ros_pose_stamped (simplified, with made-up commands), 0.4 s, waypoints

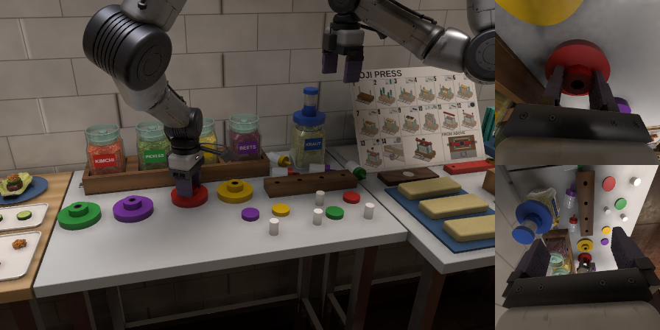R 160 -60 299, -1 1 -100, -98 17 1, 94. L 249 318 33, 0 0 -100, -71 71 0, 40. Base. Camera -581 598 515, 79 -43 -44, -47 -88 0
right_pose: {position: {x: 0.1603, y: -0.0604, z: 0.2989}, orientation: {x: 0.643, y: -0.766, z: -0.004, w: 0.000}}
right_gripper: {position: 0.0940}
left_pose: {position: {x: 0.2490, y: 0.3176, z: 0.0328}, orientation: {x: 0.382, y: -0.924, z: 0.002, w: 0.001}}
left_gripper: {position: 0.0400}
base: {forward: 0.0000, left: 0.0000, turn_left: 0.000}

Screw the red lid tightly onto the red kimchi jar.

left_pose: {position: {x: 0.2560, y: 0.3452, z: 0.1122}, orientation: {x: 0.465, y: -0.885, z: 0.001, w: -0.008}}
left_gripper: {position: 0.0340}
base: {forward: 0.0001, left: 0.0000, turn_left: 0.000}
